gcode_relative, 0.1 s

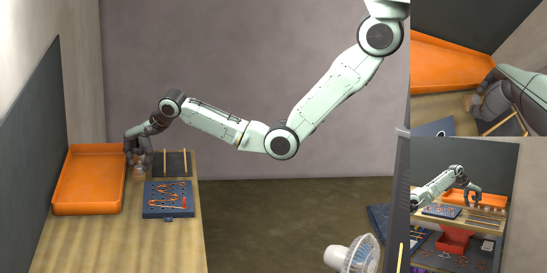R 703 324 53, 4 0 -100, 99 14 4, 23, tips 19 27 149, 20 85 150, 8 52 90, -13 48 80. Base. Camera -828 1515 915, 67 -65 -37, -70 -72 0

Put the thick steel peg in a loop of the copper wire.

G91 G1 X-0.2 Y-0.3 Z-2.9 A0.0 B0.0 C0.0 S22.8
